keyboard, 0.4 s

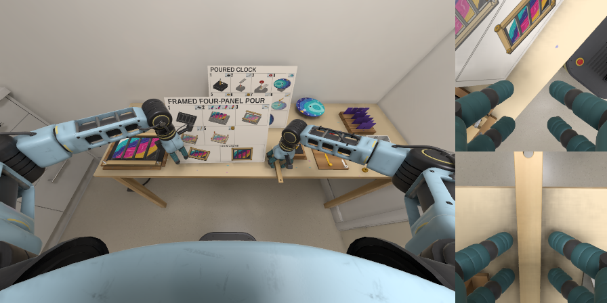R 232 625 337, 0 100 0, -100 0 -1, 29, tips 19 -23 131, 19 22 131, -19 23 131, -19 -23 131. L -198 526 317, 0 100 -1, 60 -1 -80, 29, tips 18 23 131, 19 -23 131, -19 -22 131, -19 23 131. Base. Head 0 57. Camera 647, 0 84 54, 100 0 0

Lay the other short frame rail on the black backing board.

R> f1
